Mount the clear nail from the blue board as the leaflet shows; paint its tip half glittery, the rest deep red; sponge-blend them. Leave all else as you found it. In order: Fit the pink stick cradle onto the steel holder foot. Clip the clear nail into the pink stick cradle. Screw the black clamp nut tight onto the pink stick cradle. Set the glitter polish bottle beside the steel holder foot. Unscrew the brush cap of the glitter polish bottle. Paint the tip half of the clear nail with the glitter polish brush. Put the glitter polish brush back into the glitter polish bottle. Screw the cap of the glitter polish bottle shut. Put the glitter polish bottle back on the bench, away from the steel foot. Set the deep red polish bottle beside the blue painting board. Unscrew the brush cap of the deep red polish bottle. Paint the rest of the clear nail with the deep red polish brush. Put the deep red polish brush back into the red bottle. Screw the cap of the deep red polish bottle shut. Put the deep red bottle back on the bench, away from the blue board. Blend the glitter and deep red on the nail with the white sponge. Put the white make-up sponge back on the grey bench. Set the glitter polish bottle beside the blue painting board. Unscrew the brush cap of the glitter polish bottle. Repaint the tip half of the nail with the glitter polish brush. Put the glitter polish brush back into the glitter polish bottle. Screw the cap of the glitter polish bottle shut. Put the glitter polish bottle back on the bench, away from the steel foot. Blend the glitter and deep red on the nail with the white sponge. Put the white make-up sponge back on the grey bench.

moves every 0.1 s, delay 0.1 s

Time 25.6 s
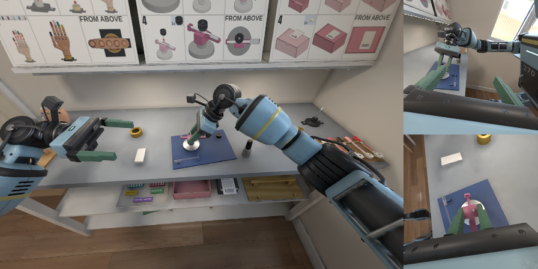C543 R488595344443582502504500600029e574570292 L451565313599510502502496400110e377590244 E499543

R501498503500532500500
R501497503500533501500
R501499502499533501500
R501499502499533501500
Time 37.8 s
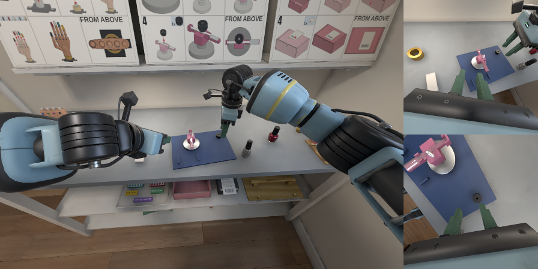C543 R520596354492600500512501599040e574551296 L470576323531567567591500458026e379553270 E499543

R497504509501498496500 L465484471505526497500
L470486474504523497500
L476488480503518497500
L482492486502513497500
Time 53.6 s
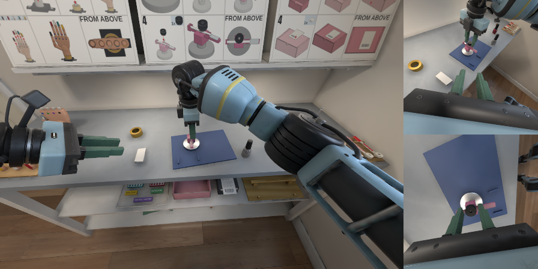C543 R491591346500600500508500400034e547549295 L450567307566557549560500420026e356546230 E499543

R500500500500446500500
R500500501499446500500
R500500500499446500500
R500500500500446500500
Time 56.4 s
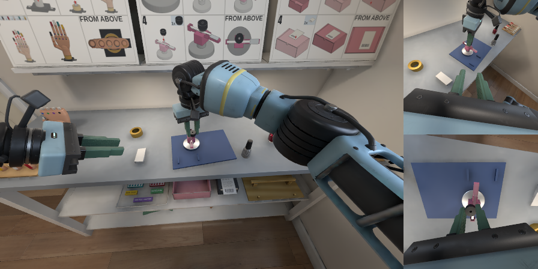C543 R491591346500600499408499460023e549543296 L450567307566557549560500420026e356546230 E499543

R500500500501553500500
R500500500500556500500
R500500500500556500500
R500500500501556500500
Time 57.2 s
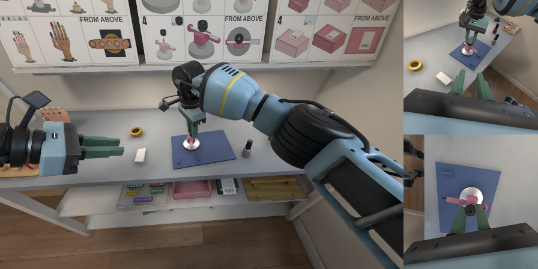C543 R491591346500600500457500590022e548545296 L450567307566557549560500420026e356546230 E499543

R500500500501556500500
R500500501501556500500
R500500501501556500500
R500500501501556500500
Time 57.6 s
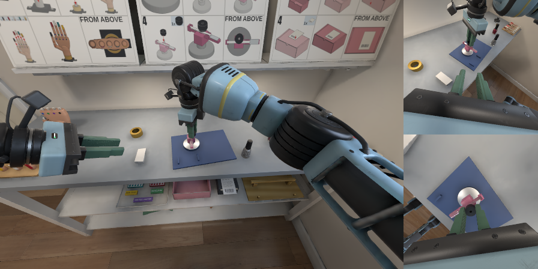C543 R491591346500600500528500596022e548546296 L450567307566557549560500420026e356546230 E499543

R500500501501556500500
R500500501501556500500
R500500500501556500500
R500500500501556500500
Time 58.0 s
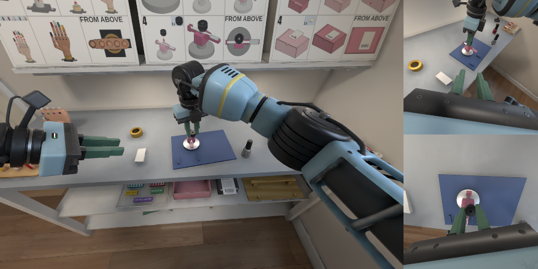C543 R491591346500600499594500535022e548547296 L450567307566557549560500420026e356546230 E499543

R500500500501556500500
R500500500500556499500
R500500500500556499500e495505499
R500500500500556500500
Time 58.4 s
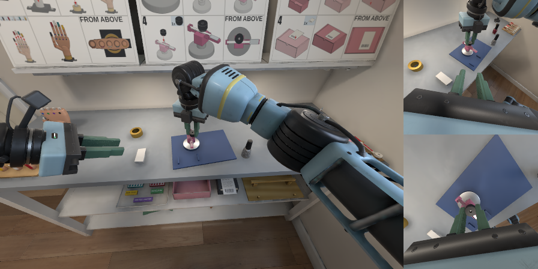C543 R491591346500600500589500454022e547548295 L450567307566557549560500420026e356546230 E499543

R501500500500556500500
R501500500500556500500
R500500500500556499500
R500500500500555499500
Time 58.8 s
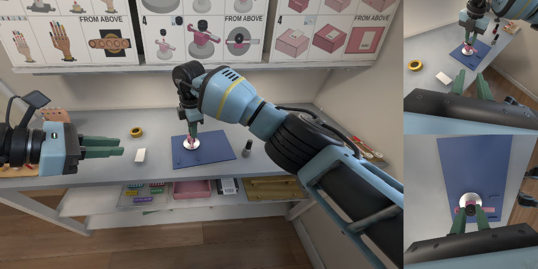C543 R491591347499600500526500403022e547550295 L450567307566557549560500420026e356546230 E499543

R500500499500538500500
R500500499500515500500
hold
L500500500
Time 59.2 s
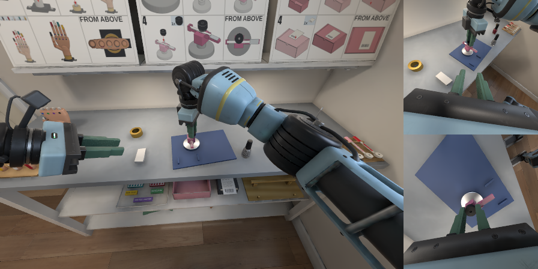C543 R491591347500600500472500404022e547551295 L450567307566557549560500420026e356546230 E499543

R500500500500500500511
hold
hold
hold
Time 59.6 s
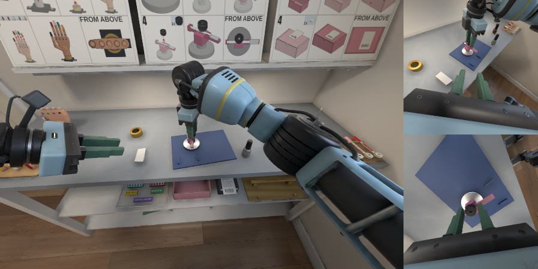C543 R491591347500600500472500404033e547551295 L450567307566557549560500420026e356546230 E499543

R500500500499498500500
R500500500499482500500
R500500500500461500500
R500500500500449500500
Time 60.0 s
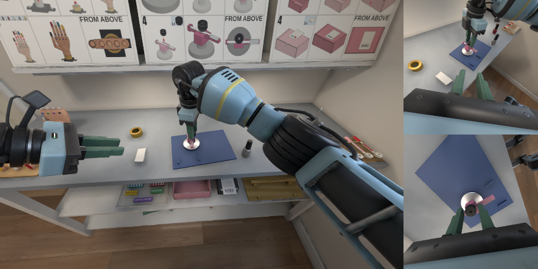C543 R491591347500600499482499402033e546550295 L450567307566557549560500420026e356546230 E499543

R500500500500446500500
R500500500500446500500
R500500500500446500500
R500500500500446500500
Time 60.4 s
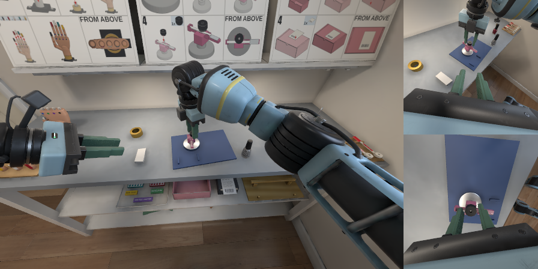C543 R491591346500600500556500417033e547549295 L450567307566557549560500420026e356546230 E499543

R500500500499446500500
R501500500499446500500
R500500500500446500500
R500500500500446500500
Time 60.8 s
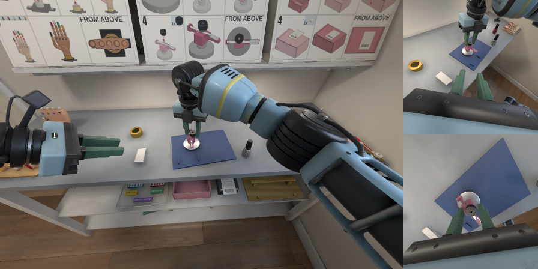C543 R491591346500600499599500483033e547547296 L450567307566557549560500420026e356546230 E499543

R500500500500446500500
R500500500500446500500
R500500500500445500500
R500499500499445500500
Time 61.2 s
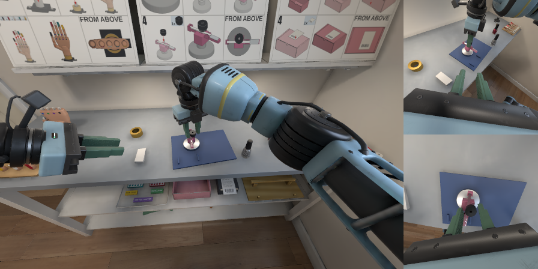C543 R491591346500600500581500559033e548546296 L450567307566557549560500420026e356546230 E499543

R500500500499446500500
R499500500500446500500
R500500500500446500500
R500500500500446500500
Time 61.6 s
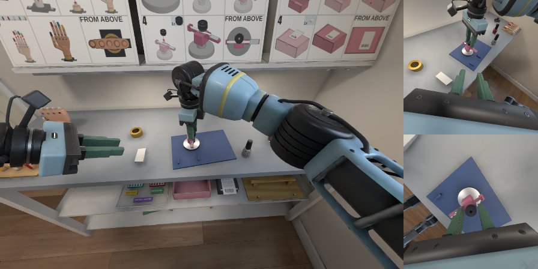C543 R491591346500600500513500599033e548545296 L450567307566557549560500420026e356546230 E499543

R500500500499446500500
R500500500499446500500
R500500500500446500500
R500500500500446500500
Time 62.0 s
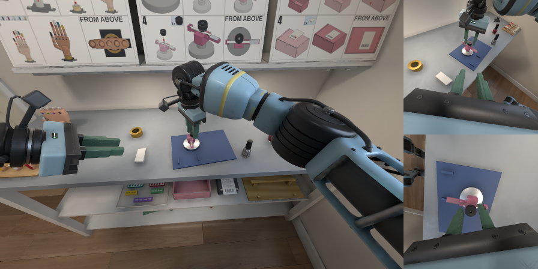C543 R491591346500600500445500584033e549544296 L450567307566557549560500420026e356546230 E499543

R500499500500446500500
R500500500499446500500
R500500500499447500479
R500500500500464500500
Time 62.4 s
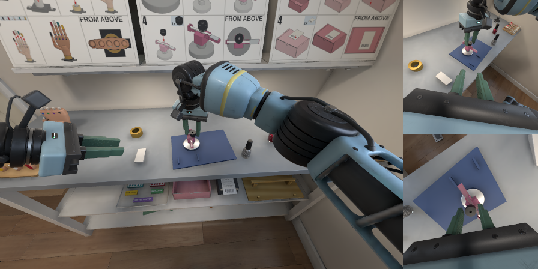C543 R491591346499600500402499519033e549544296 L450567307566557549560500420026e356546230 E499543

R500500500500485500500
hold
R500500500500501500500
R500500500501518500500
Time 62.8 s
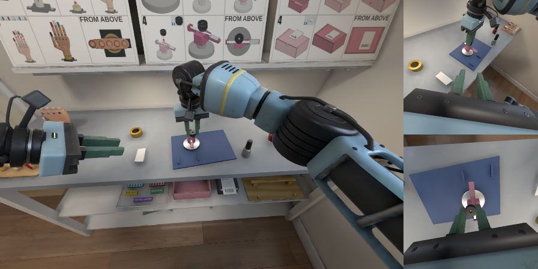C543 R491591346499600499403499476024e549543296 L450567307566557549560500420026e356546230 E499543

R500501500501540500500e499506501
R500501500500552500500
R500502500500554500500
R500502500501554500500
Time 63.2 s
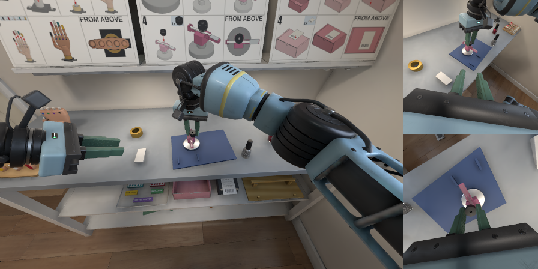C543 R491591346499600500403499524024e549545296 L450567307566557549560500420026e356546230 E499543

R500502500501554500500
R500503500500554500500
R500503500500554500500
R500504500500554499500
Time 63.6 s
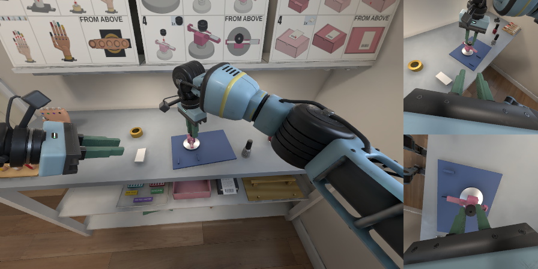C543 R491591347499600500450500587024e549546296 L450567307566557549560500420026e356546230 E499543

R500504500500554499500
R500504500501554500500
R500505500500554500500
R500505500500554499500
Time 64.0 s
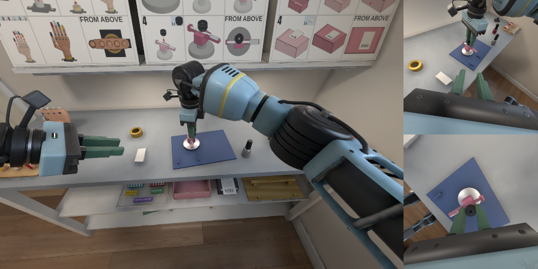C543 R491591347499600500518500598024e549546296 L450567307566557549560500420026e356546230 E499543

R500506500500554499500
R500506500500554500500
R500506500500555499500
R500507500500555499500
